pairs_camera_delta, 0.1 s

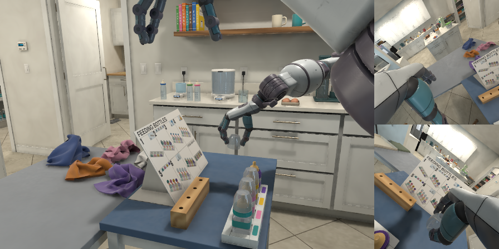R 189 63 1151, -9 95 30, -97 -15 18, 42, tips 21 25 153, 30 87 155, 5 88 154. L -14 -182 575, 2 97 25, 96 5 -29, 119, tips 22 14 152, 30 -130 154, 6 -130 154. Base. Camera 535, -2 -97 -25

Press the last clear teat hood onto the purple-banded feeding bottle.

R: position x=+22 y=+5 z=-52 rotation rx=+0.5 ry=-4.6 rz=-0.4 grip=-15 thumb thumb_x=+1 thumb_y=+18 thumb_z=-3 index index_x=-1 index_y=-11 index_z=-3 middle middle_x=+0 middle_y=-7 middle_z=-2 | L: position x=+0 y=+0 z=+0 rotation rx=+0.0 ry=+0.0 rz=+0.1 | base forward=+0 left=+0 turn_left=+0.0
